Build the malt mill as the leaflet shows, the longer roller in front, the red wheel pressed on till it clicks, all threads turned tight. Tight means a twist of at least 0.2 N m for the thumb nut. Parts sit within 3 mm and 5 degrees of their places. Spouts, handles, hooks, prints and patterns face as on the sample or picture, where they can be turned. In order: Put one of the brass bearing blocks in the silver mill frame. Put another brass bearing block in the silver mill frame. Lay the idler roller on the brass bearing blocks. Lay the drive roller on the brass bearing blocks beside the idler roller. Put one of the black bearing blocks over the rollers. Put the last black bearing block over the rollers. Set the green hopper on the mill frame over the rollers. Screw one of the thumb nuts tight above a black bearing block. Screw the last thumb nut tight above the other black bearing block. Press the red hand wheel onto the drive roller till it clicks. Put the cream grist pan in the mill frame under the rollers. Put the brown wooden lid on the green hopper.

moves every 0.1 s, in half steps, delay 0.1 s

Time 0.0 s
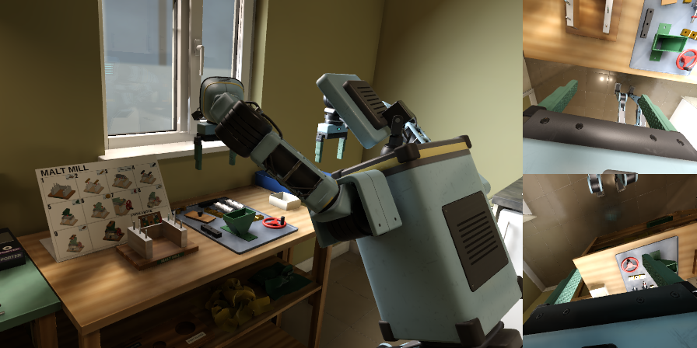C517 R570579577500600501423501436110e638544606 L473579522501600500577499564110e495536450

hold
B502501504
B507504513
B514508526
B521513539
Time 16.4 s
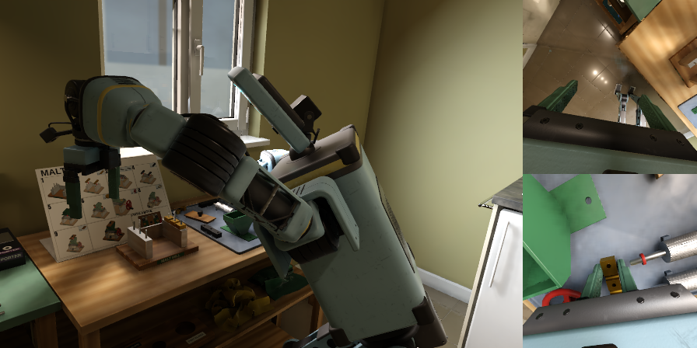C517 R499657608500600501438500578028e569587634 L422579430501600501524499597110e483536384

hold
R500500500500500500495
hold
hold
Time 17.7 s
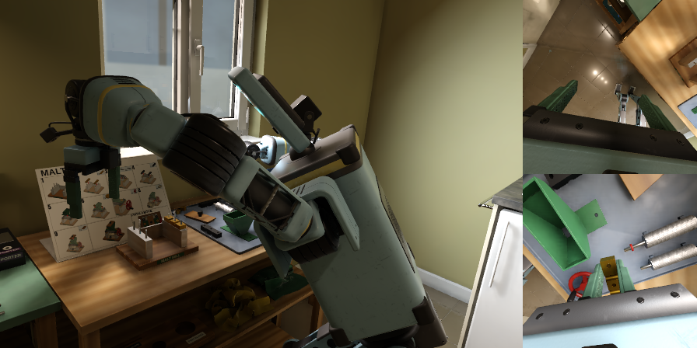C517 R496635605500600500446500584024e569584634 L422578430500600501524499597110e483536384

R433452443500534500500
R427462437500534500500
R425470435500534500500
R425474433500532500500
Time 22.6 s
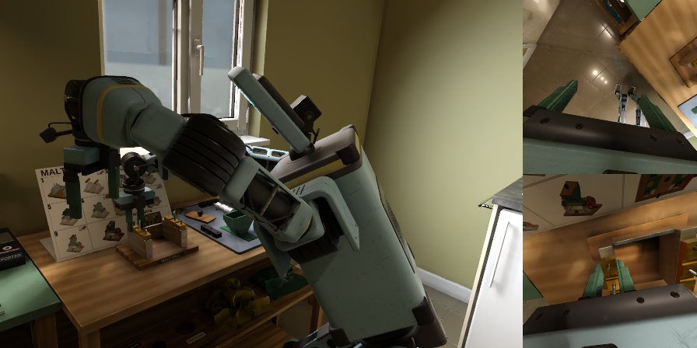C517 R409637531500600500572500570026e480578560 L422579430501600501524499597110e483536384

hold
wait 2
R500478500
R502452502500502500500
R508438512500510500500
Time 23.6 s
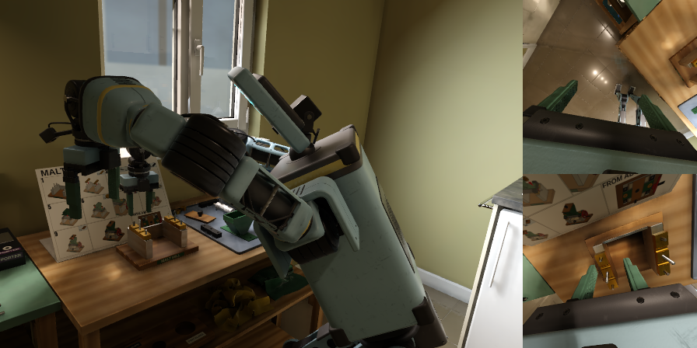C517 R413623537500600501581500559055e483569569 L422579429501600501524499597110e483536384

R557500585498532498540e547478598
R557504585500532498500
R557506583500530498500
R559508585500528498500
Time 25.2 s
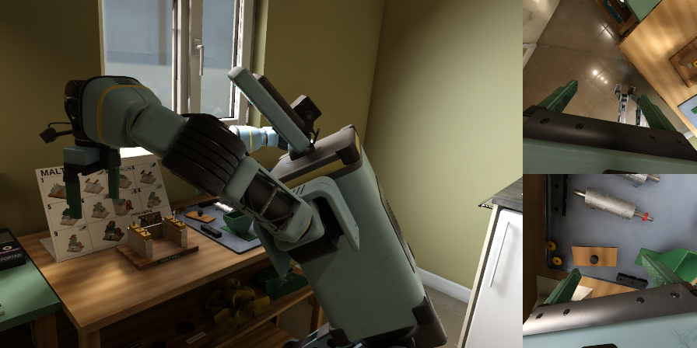C517 R464633611499600500596500472109e539570629 L422579430501600501524499597110e483536384

R557524583500530500500
R555526583500530500500
R553528581500532500500
R549528571500532500500
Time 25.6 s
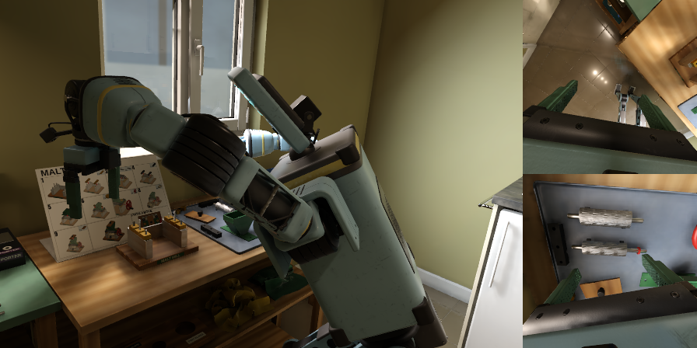C517 R476638629500600500587500451109e553576633 L422579430501600501524499597110e483536384

R541528560502532500500
R526526538502524498500
R512522518500516498500
R504512506500508500500
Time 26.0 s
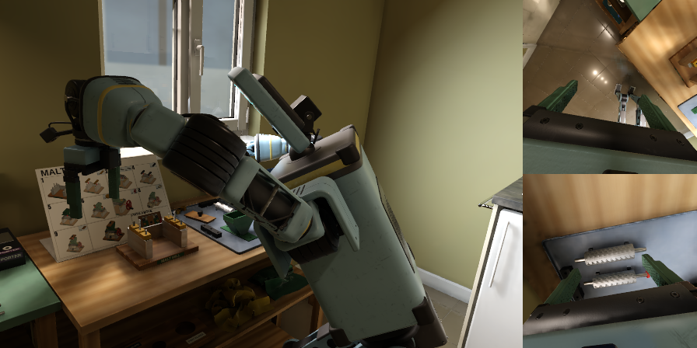C517 R485644642500600500574500432109e561581634 L422578430500600501524499597110e483536384

hold
hold
hold
hold
R500514498
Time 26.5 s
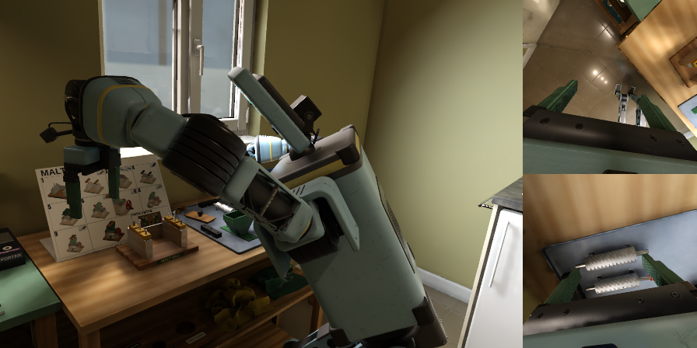C517 R486646643500600500571500430109e562581634 L422579430501600501524499597110e483536384

R500528496
R500532498
R500526498
R500514500
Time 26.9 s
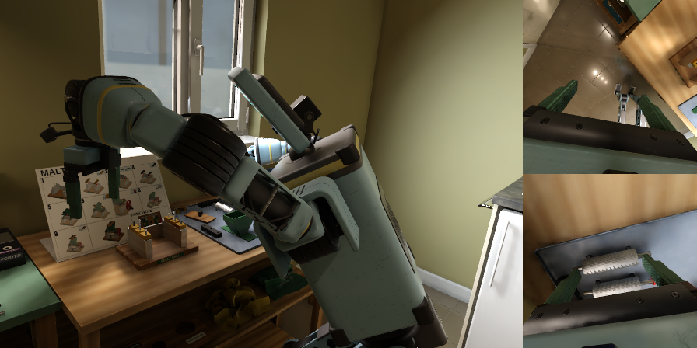C517 R486650643500600500571500430109e561582634 L422579430501600501524499597110e483536384

hold
hold
R500500500500500500460
R500500500500500500460
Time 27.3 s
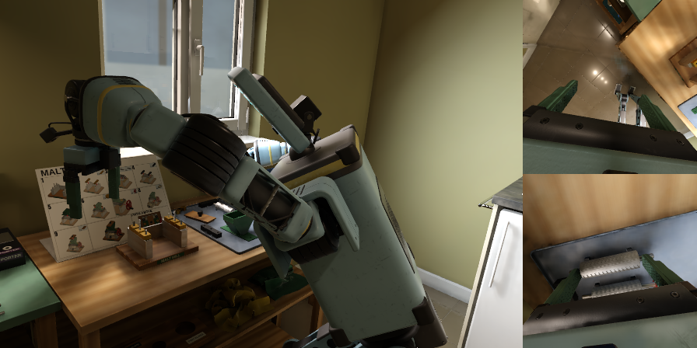C517 R486652643500600500571500430109e561582634 L422579430501600501524499597110e483536384

R500500500500500500460
R500500500500500500490
R500500500500500500490
R500500500500500500490
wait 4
R498478498500496500500
R494454492500490500500
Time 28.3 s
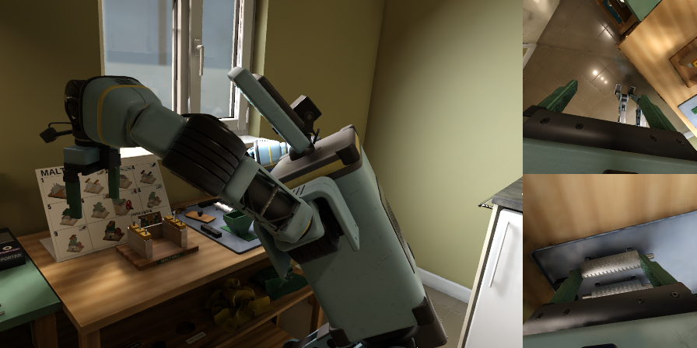C517 R486652643500600500571500430099e561582634 L422579430501600501524499597110e483536384

R480432472500480500500
R471420452500470500500
R461424436500466502500
R455438428500466502500
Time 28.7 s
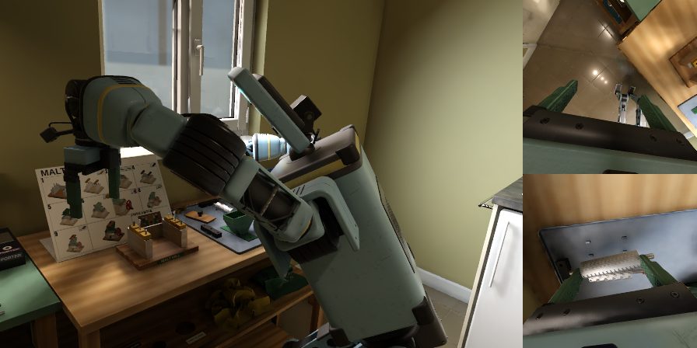C517 R482640637500600500581500441099e559580634 L422578430501600501524499597110e483536384

R453450424500468500500e450470491
R451454417500468500500e442466487
R449456417500468500500e438468483
R449460415500468500500e436468479
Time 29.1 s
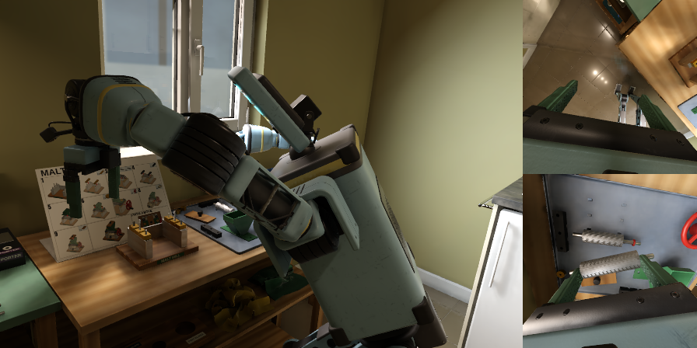C517 R472629620500600500593500463099e548573632 L422578430500600501524499597110e483536384

R449464415500470500500e434470475
R449468415500470500500e432474471
R449472415498470500500e432476467
R447472413498470502500e432472461
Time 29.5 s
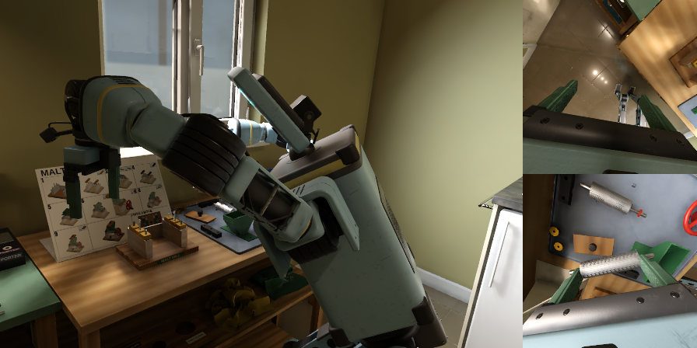C517 R461621602500600501599500487099e533567626 L422579430501600501524499597110e483536384

R447474413500470502500
R449476413500468500500
R449478413500468500500
R447480413500468502500
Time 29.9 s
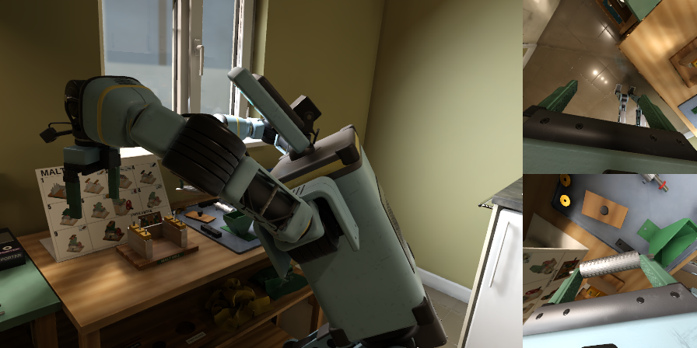C517 R449616582500600500599500511099e518562617 L422579430501600501524499597110e483536384

R447484413500468502500
R447486411500468500500e437490431
R449490413500468500500e439490425
R449494413500466500500
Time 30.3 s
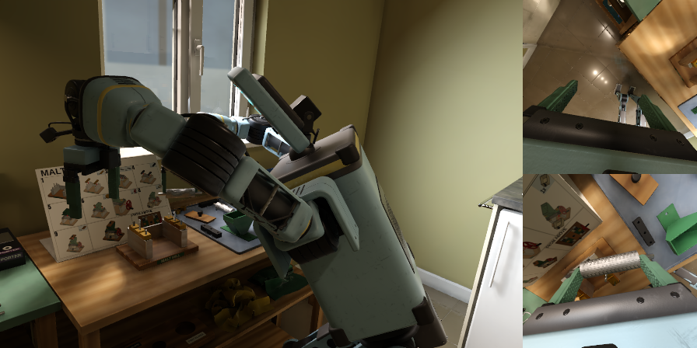C517 R437613563500600500594500535099e503561603 L422578430501600501524499597110e483536384

R451502419500464502500
R455508426500464502500
R467520444500468500500
R478528462500472500500
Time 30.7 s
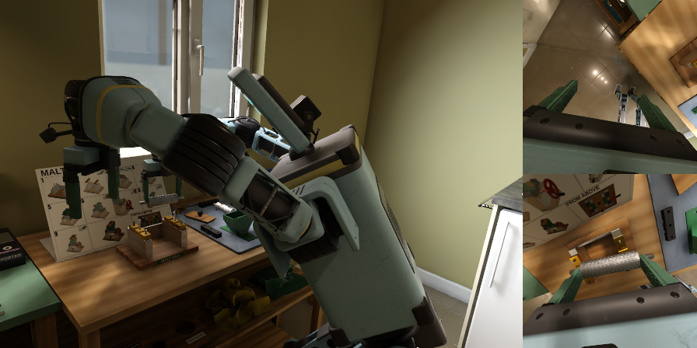C517 R426615545500600500581500559099e491562586 L422579430501600501524499597110e483536384

R488530482500484502500
R496528494500494502500
R502522500
R502518502
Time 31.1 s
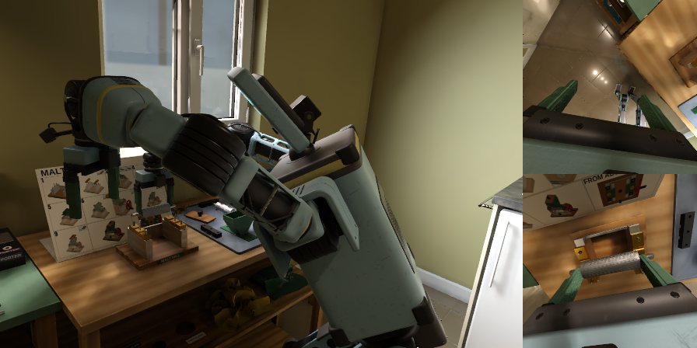C517 R423622539500600500572500569099e488566581 L422579430501600501524499597110e483536384

R500516502500500500500
R500516500
R502508500
hold
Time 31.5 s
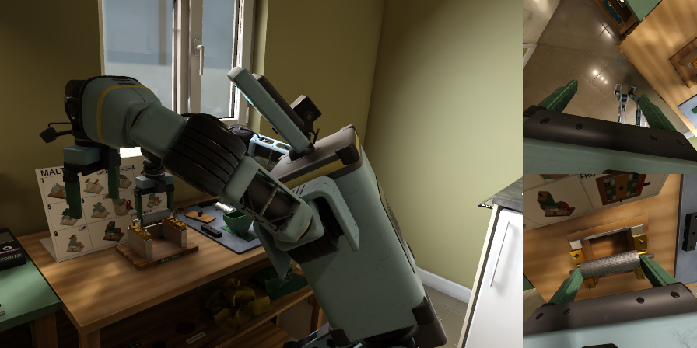C517 R423627540500600500572500570099e487569582 L422579430501600501524499597110e483536384

hold
hold
hold
R500502500
R500510500
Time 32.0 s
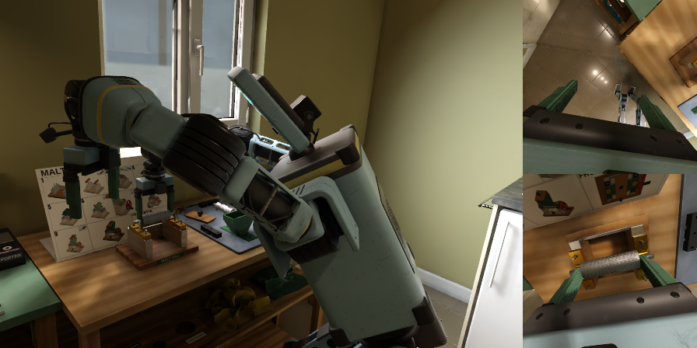C517 R423627540500600500572500569099e487569582 L422579430501600501524499597110e483536384

R500512500
R500510500
R502512500
R502512500
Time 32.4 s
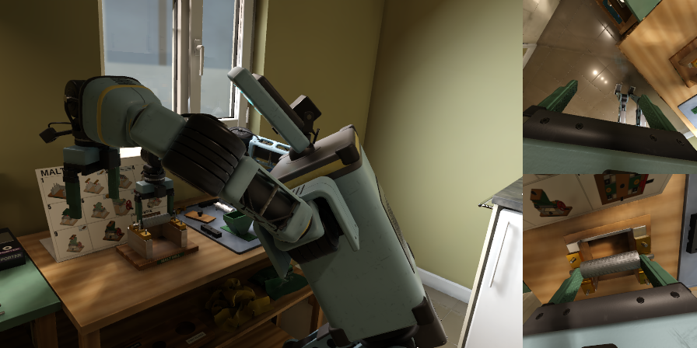C517 R423630540500600500572500569099e487570582 L422579430501600501524499597110e483536384

R502506500
hold
hold
hold
R500498500500500500510
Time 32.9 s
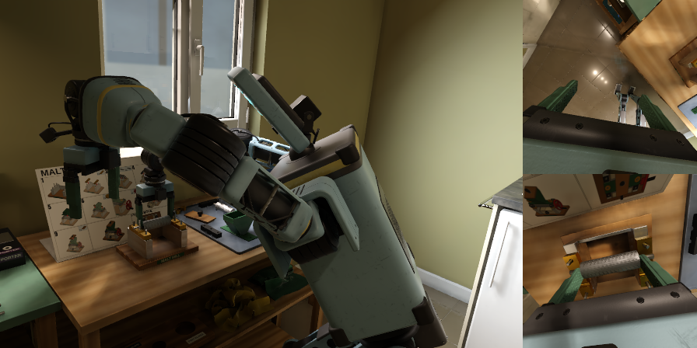C517 R423632540500600500572500570099e487572583 L422579430501600501524499597110e483536384

hold
hold
R500502500
hold
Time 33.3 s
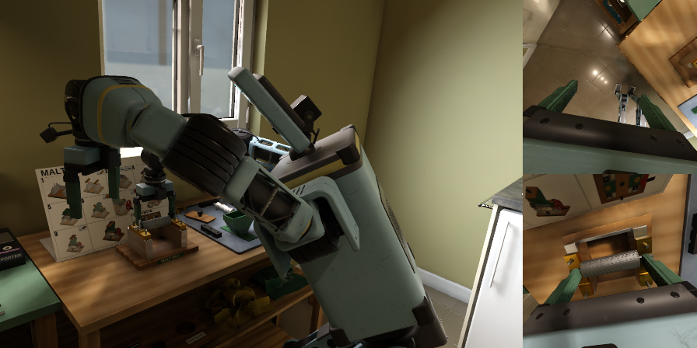C517 R423632540500600500572500569109e487571583 L422579430501600501524499597110e483536384

hold
hold
R500476500
R502452502500502500500
R506448510500512500500
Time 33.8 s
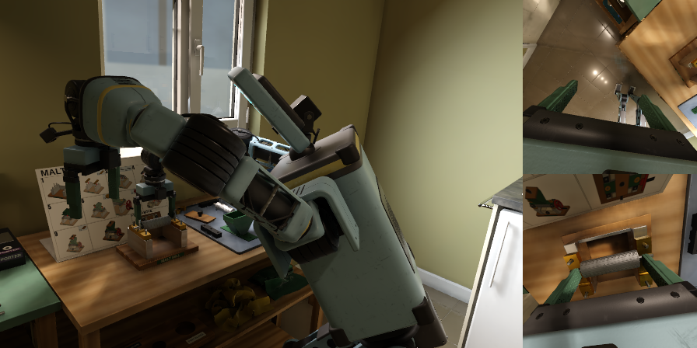C517 R423630540500600500572500569109e487571582 L422579430501600501524499597110e483536384

R514460522500522500500
R524478542500530500500
R531496560500536500500
R539506572500536500500e541492566
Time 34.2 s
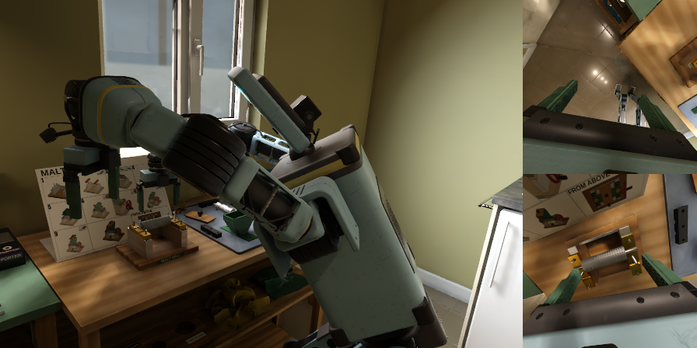C517 R426622545500600500582500558109e491566587 L422579429501600501524499597110e483536384

R543510576500536500500e547494568
R545512580500536498500e551498567
R547516584500536498500e555500565
R547518584500536500500
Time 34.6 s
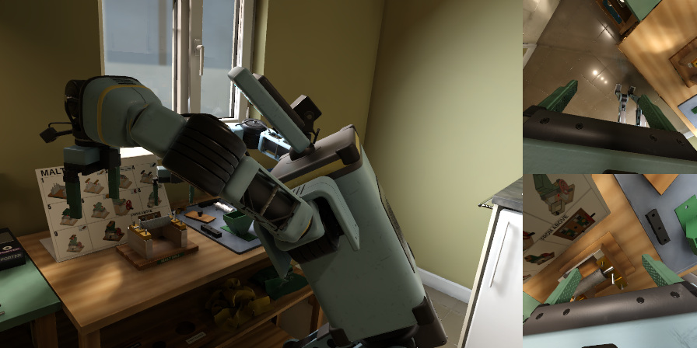C517 R436624562500600500594500533109e501565602 L422579430501600501524499597110e483536384

R549518589500536500500
R549518589500536500500
R551520589500536498500
R549522591500536498500
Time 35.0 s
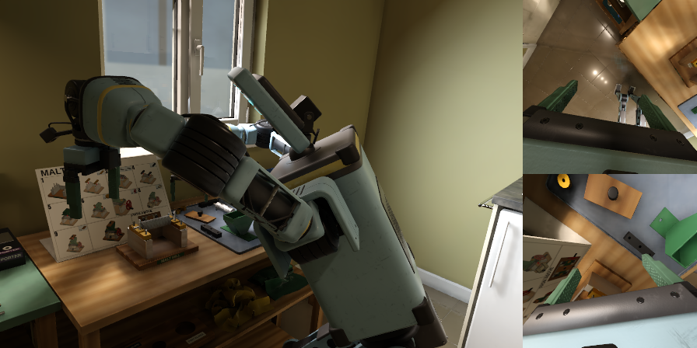C517 R446628581499600500600501505109e515567616 L422579430501600501524499597110e483536384

R549524589500536500500e568510541
R549524589500536500500
R549522587500536500500
R549524585500536498500
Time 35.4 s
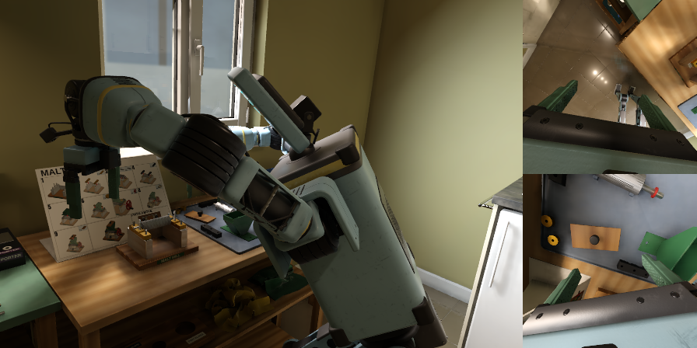C517 R457633601499600500597501478109e530570626 L422579430501600501524499597110e483536384

R547526582500536498500
R543526578502536500500
R541526574502536500500
R535526564500534500500
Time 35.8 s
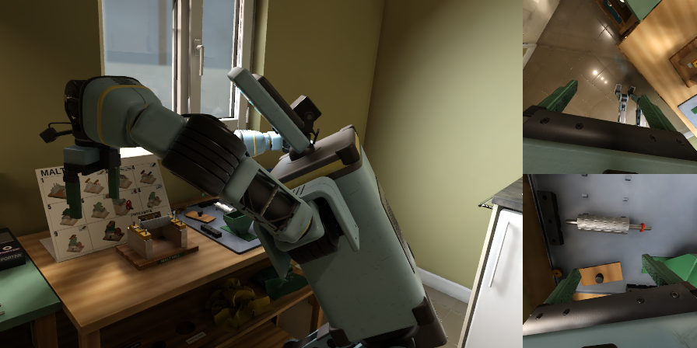C517 R468638619500600500587500451109e543575631 L422579430501600501524499597110e483536384

R529526552500532500500
R520524534500526500500
R508522516500516500500
R502512506502508500500
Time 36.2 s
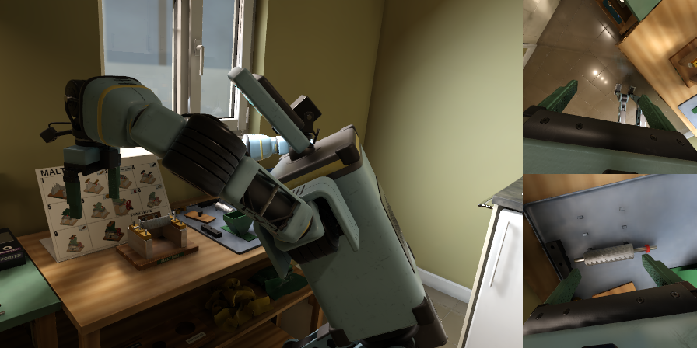C517 R474644630499600500573500432109e551579633 L422579430501600501524499597110e483536384

Re496492498
hold
hold
hold
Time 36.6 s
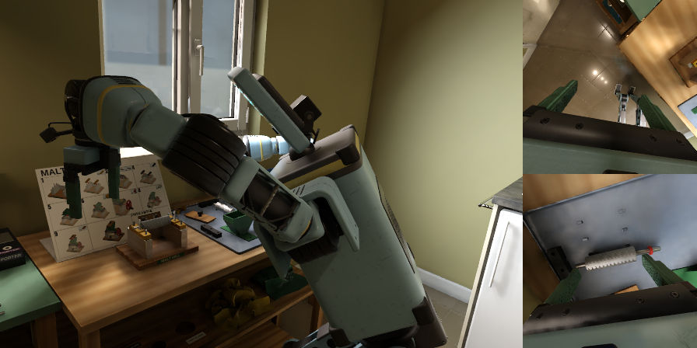C517 R474645631500600501571501429109e550578633 L422578430500600501524499597110e483536384

R500514498
R500528496498498498500
R500532498
R498526500500500500500
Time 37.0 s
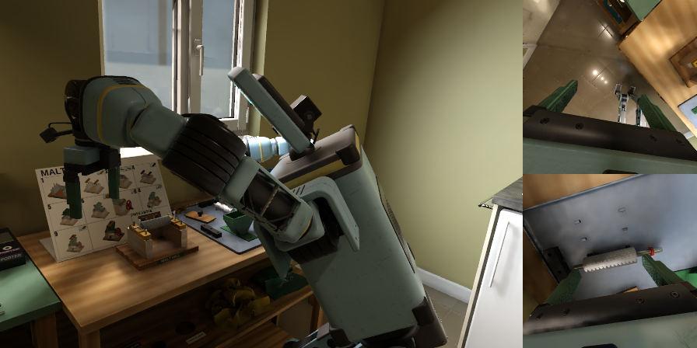C517 R474649631500600500571500430109e550579633 L422579430501600501524499597110e483536384

R500516500
hold
hold
R500498500500500500460
